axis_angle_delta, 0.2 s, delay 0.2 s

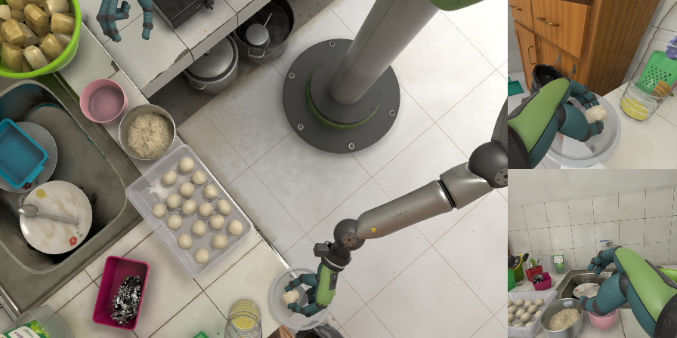R 571 -384 242, 65 56 -51, 75 -39 53, 50, tips 15 15 124, 24 79 125, 6 79 125, -10 40 66, -22 39 60. L 774 270 28, 71 -35 -62, -55 -82 -16, 24, tips 15 -26 125, 24 -65 125, 6 -65 125, -10 -41 65, -21 -39 58. Camera 689 67 1045, -9 -8 -99, -66 75 0

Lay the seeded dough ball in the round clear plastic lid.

right position: 0.0 0.0 0.0; gripper: 5.0; thumb: 0.0 0.0 0.0; index: 0.0 0.0 0.0; middle: 0.0 0.0 0.0; ring: 0.0 0.0 0.0; little: 0.0 0.0 0.0
left position: 0.1 0.1 -0.3; rotation: 0.02 -0.54 0.84 0.1; gripper: 3.1; thumb: 0.0 0.5 0.0; index: 0.0 -0.7 0.1; middle: 0.0 -0.7 0.1; ring: 0.0 0.0 0.0; little: 0.0 0.0 0.1
